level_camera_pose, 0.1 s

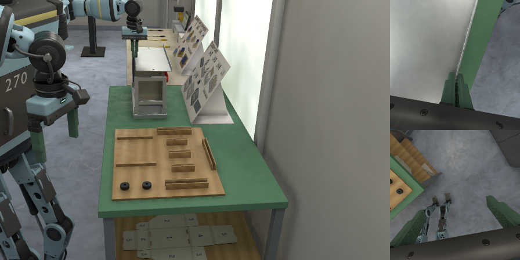R -279 444 782, 0 100 0, -31 0 -95, 110. L -243 530 1776, -1 100 0, -99 0 -16, 3. Base. Camera 772, 2 45 89, 100 -5 0
R430611445500600500469500405110 L439632694499600500401500484003 B500500500

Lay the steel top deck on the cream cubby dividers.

L439632696500600501401501484000
